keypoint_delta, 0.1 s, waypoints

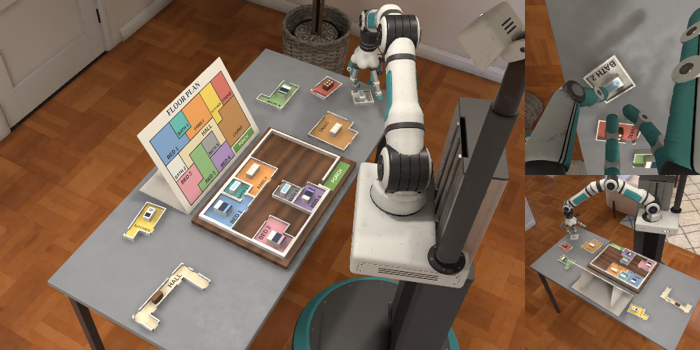R 355 1422 1712, 0 100 0, -100 0 -9, 29, tips 0 -22 147, 111 -36 131, 13 18 147, -14 18 147, -113 -37 129. Base. Camera 1505, 0 75 67, 100 0 0

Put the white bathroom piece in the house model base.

R500505500496500499505500500t500499500i502499498m500500500r500500500l499499500 B500499500
